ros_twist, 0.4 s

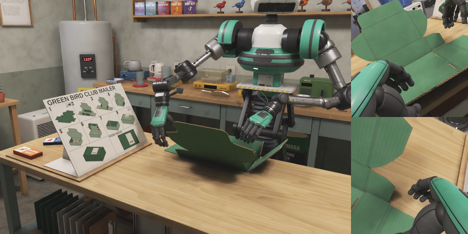R 571 -229 73, -33 29 -90, 94 0 -35, 78, tips 15 0 124, 21 93 125, 4 93 125, -12 94 122, -28 95 107. L 398 42 72, 14 -34 -93, -97 15 -20, 34, tips 15 -22 124, 21 -71 125, 4 -70 125, -13 -71 122, -27 -73 109. Base. Camera 1620 443 522, -82 -51 -28, -53 85 0

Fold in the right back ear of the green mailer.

right_twist: {linear: {x: 0.012, y: 0.019, z: -0.037}, angular: {x: -0.01, y: 0.15, z: 0.00}}
right_gripper: {position: 0.078}
right_thumb: {thumb_x: 0.000, thumb_y: 0.000, thumb_z: 0.000}
right_index: {index_x: 0.000, index_y: 0.000, index_z: 0.000}
right_middle: {middle_x: 0.000, middle_y: 0.000, middle_z: 0.000}
right_ring: {ring_x: 0.000, ring_y: 0.000, ring_z: 0.000}
right_little: {little_x: 0.000, little_y: 0.000, little_z: 0.000}
left_twist: {linear: {x: 0.029, y: -0.004, z: -0.064}, angular: {x: 0.01, y: 0.16, z: 0.00}}
left_gripper: {position: 0.029}
left_thumb: {thumb_x: 0.000, thumb_y: -0.007, thumb_z: 0.000}
left_index: {index_x: 0.000, index_y: 0.005, index_z: 0.000}
left_middle: {middle_x: 0.000, middle_y: 0.000, middle_z: 0.000}
left_ring: {ring_x: 0.000, ring_y: 0.000, ring_z: 0.000}
left_little: {little_x: 0.000, little_y: 0.000, little_z: 0.000}
cmd_vel: {linear: {x: 0.000, y: 0.000}, angular: {z: 0.000}}
